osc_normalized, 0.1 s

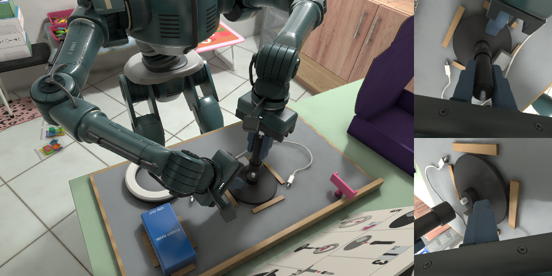R 547 -88 51, -12 70 -70, 13 -69 -71, 0. L 540 -42 133, 1 -1 -100, -95 -31 0, 21. Base. Camera 878 -368 598, -62 36 -69, 48 88 3

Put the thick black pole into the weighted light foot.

[-0.003, -0.004, -0.030, -0.005, 0.003, 0.000, 1.00, 0.004, 0.000, -0.038, 0.000, 0.000, 0.000, 0.72, 0.000, 0.000, 0.000]
